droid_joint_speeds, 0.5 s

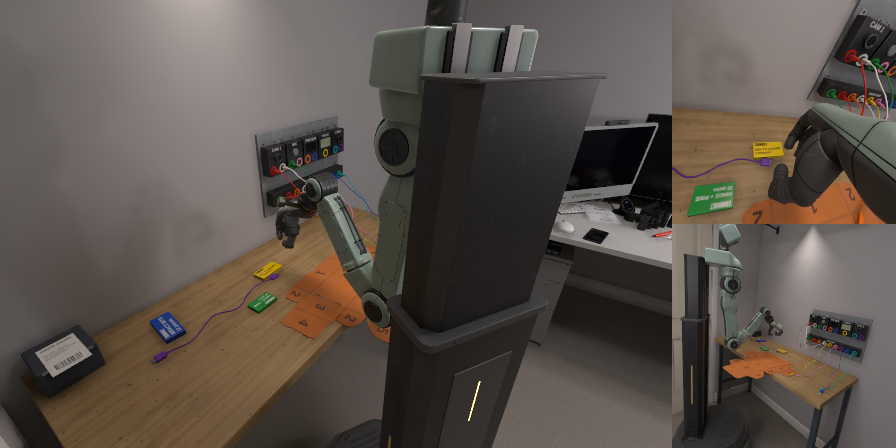R joints -19 -1 142 3 -101 24, 458 183 163, -2 29 -96, 100 5 0, 16, tips 22 32 129, 23 81 131, 8 53 90, -13 48 79. Torso joints 647. Base. Camera -448 383 689, 82 -35 -45, -39 -92 0

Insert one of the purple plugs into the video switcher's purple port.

[-0.72, -0.04, -0.12, -0.31, 0.13, 0.21, 0.86, 0.000, 0.000, 0.000, 0.000, 0.000, 0.000, 0.000, 0.000, 0.000, 0.000, 0.000, 0.000, 0.000, 0.000, 0.000, 0.000]
